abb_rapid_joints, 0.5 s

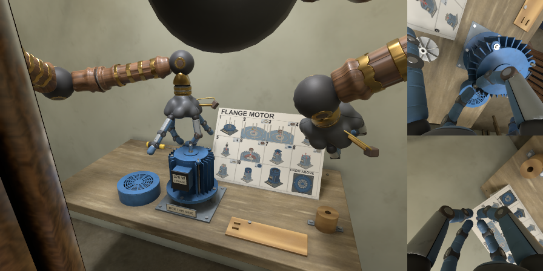R joints 73 104 -130 146 5 -75 11, 580 -412 288, 78 -26 -57, 12 95 -27, 19, tips 0 -19 179, 19 0 178, 0 19 178, -20 0 178. L joints 35 64 -88 108 72 -100 141, 583 58 191, -10 -3 -99, -34 -94 6, 14, tips 0 17 163, 145 0 159, 0 -17 163, -146 0 158. Torso joints 417. Base. Camera -138 -316 569, 85 35 -39, 37 -93 -2
T_ROB_R: MoveAbsJ [73.0,103.5,-130.2,145.7,4.5,-75.3,11.0], vmax, fine, tool0;
T_ROB_R: g_MoveTo 19.0;
T_ROB_R: Set_thumb [0.0,-19.3,178.6];
T_ROB_R: Set_index [19.2,-0.2,178.4];
T_ROB_R: Set_middle [0.2,19.3,178.3];
T_ROB_R: Set_ring [-19.6,-0.5,178.3];
T_ROB_L: MoveAbsJ [35.4,64.0,-87.7,108.2,71.8,-100.1,141.1], vmax, fine, tool0;
T_ROB_L: g_MoveTo 14.2;
T_ROB_L: Set_thumb [0.0,16.8,162.7];
T_ROB_L: Set_index [144.6,0.0,158.9];
T_ROB_L: Set_middle [-0.2,-16.9,162.8];
T_ROB_L: Set_ring [-145.8,-0.1,157.8];
Set_torso [417.3];
Set_base [0.0,0.0,0.0];

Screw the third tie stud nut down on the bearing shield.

T_ROB_R: g_MoveTo 19.2;
T_ROB_R: Set_thumb [0.0,-19.4,178.6];
T_ROB_R: Set_index [19.4,-0.2,178.5];
T_ROB_R: Set_middle [0.2,19.3,178.2];
T_ROB_R: Set_ring [-19.9,-0.4,178.4];
T_ROB_L: MoveAbsJ [35.4,64.0,-87.8,108.3,71.7,-100.0,140.8], vmax, fine, tool0;
T_ROB_L: g_MoveTo 4.3;
T_ROB_L: Set_thumb [0.0,11.8,162.7];
T_ROB_L: Set_index [146.5,0.0,157.6];
T_ROB_L: Set_middle [-0.2,-11.9,162.8];
T_ROB_L: Set_ring [-145.1,-0.1,158.4];
Set_base [-0.1,0.1,0.0];
